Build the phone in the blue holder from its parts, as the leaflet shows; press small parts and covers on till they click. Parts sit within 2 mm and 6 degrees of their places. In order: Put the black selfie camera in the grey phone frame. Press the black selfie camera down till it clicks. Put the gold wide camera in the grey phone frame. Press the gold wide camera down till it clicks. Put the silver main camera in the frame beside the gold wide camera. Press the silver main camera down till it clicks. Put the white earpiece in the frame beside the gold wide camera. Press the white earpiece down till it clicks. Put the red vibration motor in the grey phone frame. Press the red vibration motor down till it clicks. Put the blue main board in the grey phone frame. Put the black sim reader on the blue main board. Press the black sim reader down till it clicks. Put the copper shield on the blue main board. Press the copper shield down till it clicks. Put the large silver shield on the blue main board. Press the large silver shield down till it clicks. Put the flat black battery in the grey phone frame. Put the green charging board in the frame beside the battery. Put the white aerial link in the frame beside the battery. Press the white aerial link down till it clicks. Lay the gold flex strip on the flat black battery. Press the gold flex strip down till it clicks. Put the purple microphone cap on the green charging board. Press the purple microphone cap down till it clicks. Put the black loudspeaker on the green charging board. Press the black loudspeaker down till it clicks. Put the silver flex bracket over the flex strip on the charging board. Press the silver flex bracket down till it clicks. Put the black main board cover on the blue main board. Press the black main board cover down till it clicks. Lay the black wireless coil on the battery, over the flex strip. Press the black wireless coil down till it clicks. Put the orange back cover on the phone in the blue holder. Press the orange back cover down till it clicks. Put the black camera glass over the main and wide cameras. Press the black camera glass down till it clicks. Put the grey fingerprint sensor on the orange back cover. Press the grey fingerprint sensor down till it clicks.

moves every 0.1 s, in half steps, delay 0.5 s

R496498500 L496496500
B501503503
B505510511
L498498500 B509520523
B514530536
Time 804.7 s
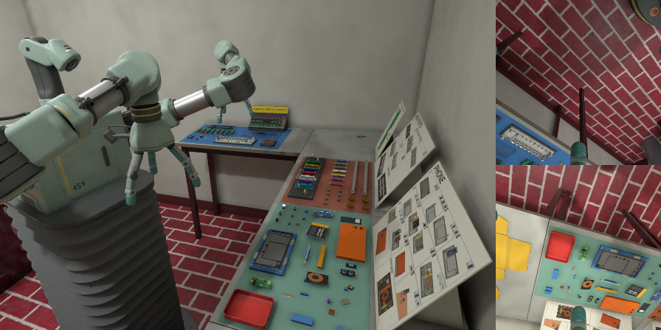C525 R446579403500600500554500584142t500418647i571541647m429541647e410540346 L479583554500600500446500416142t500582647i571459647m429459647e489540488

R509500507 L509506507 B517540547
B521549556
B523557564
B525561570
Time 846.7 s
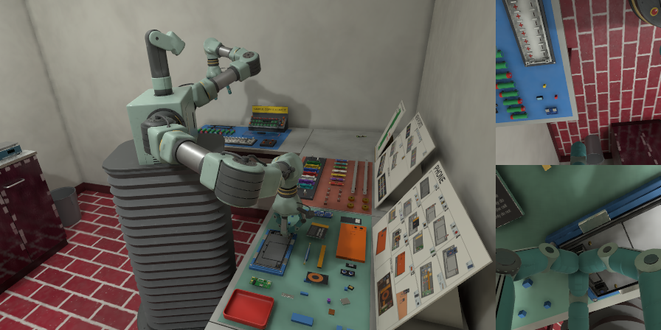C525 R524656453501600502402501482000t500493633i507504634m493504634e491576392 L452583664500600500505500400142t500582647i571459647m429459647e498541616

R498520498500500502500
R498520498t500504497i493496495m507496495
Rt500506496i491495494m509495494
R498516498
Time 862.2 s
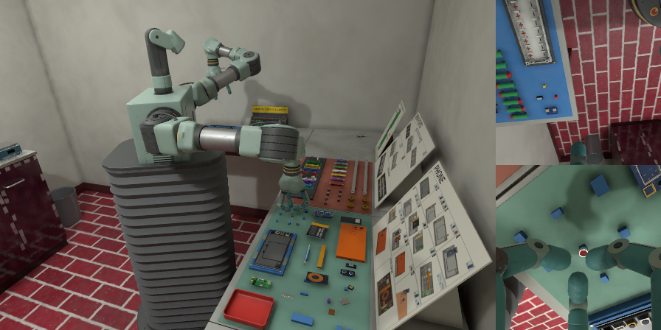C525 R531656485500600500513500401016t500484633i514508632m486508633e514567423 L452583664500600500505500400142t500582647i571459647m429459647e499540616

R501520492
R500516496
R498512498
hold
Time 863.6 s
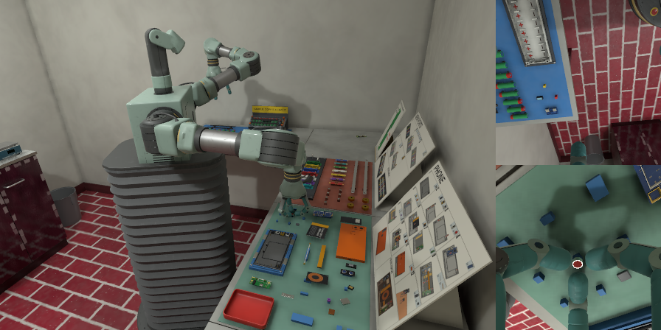C525 R531661484500600500515500401016t500484633i514508632m486508633e514570423 L452583664500600500505500400142t500582647i571459647m429459647e499540616

Rt500500499i499499499m501499499
Rt500502497i496498496m504497496
R498498498t500503497
R498494498m504498497
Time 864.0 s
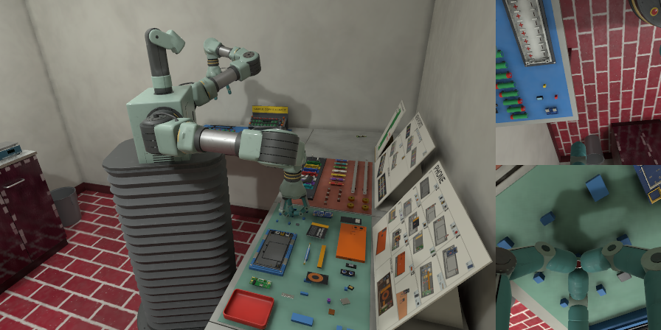C525 R531661484500600500515500401004t500490633i509505633m491505633e514570423 L452583664500600500505500400142t500582647i571459647m429459647e499540616

R498490498t500503498
R498488498
R498490498
R498492498
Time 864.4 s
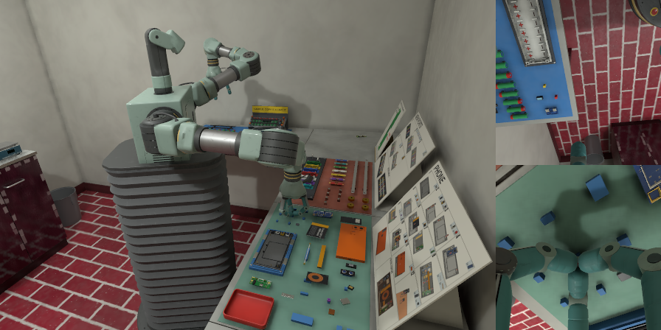C525 R531660484500600500515500401003t500490633i508504633m491505633e514570423 L452583664500600500505500400142t500582647i571459647m429459647e499540616

hold
hold
hold
R498482496
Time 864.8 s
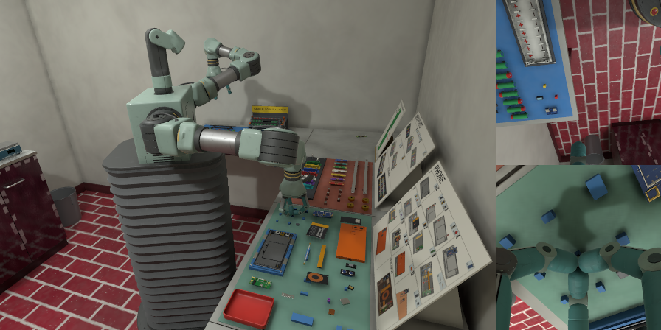C525 R531659484500600500515500401003t500490633i508504633m491505633e514570423 L452583664500600500505500400142t500582647i571459647m429459647e499540616

R495468490
R487460463
R479464431
R471478398
R466488380
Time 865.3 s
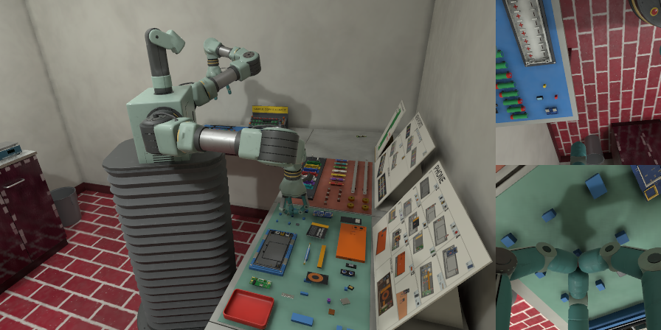C525 R531659484500600500515500401003t500490633i508504633m491505633e514569423 L452583664500600500505500400142t500582647i571459647m429459647e499540616

R461496370
R461498366
R461498366
R463498368
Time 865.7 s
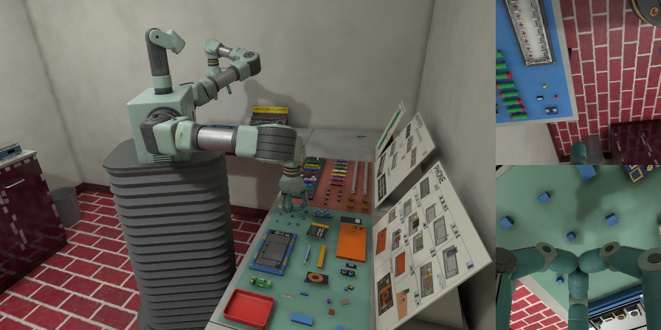C525 R530654479500600500515500401003t500490633i508504633m491505633e511565418 L452583664500600500505500400142t500582647i571459647m429459647e499540616

R461498368e390516412
R461500370
R463502378e389530430
R468504394e404524449
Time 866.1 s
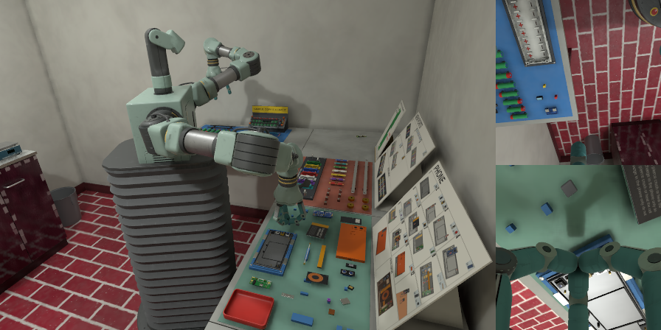C525 R524652458500600501515501401003t500490633i508504633m491505633e498564400 L452583664500600500505500400142t500582647i571459647m429459647e499540616

R479514425
R487526457
R495520484
hold
